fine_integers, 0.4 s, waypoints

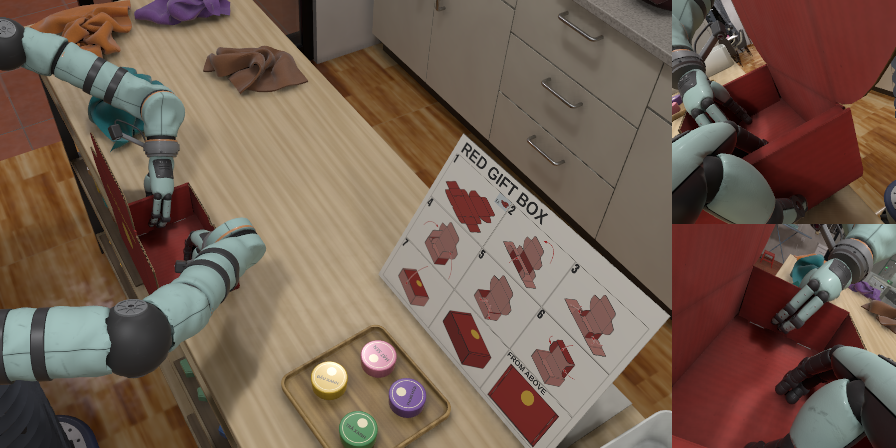R 507 -68 866, -32 13 -94, 24 97 5, 47, tips 15 9 104, 18 69 106, 4 70 104. L 485 79 875, -40 -6 -91, 3 100 -8, 11, tips 13 -31 102, 17 -54 104, 4 -55 103. Base. Camera 306 -921 1897, 34 59 -74, 87 -50 0
50669,-6799,86589,-3206,-27754,-1327,4729,1530,940,10425,1764,6887,10550,424,6971,10429,48516,7876,87528,-610,-27264,944,1149,1275,-3050,10248,1653,-5392,10409,354,-5527,10328,0,0,0

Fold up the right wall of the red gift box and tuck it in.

50430,-6875,85548,-3190,-27688,-1296,4689,1280,1065,10469,1761,6883,10551,356,6894,10534,48667,7896,87728,-694,-27230,1349,0,1678,-5910,8891,1680,-3396,9681,400,-4687,10089,-7,-12,-2
